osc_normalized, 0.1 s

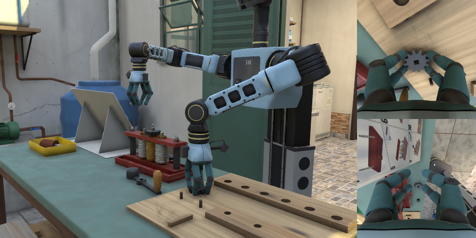R 495 -233 220, 0 0 -100, -92 -39 0, 20, tips 19 -18 131, 19 18 131, -19 18 131, -19 -18 131. L 458 319 24, 0 0 -100, 10 99 0, 36, tips 19 27 130, 19 -26 131, -19 -27 131, -19 26 131. Base. Camera 829 1156 363, -34 -93 -15, -94 35 0

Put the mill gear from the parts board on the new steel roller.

[0.000, 0.000, 0.000, 0.000, 0.000, 0.000, 0.63, 0.000, 0.000, 0.000, 0.000, 0.000, 0.000, 0.000, 0.000, 0.000, 0.000, 0.000, 0.000, 0.000, 0.000, 0.000, 0.000, 0.000, 0.000, 0.64, 0.000, 0.030, 0.013, 0.000, -0.043, 0.021, 0.000, -0.040, 0.022, 0.000, 0.042, 0.021, 0.000, 0.000, 0.000]
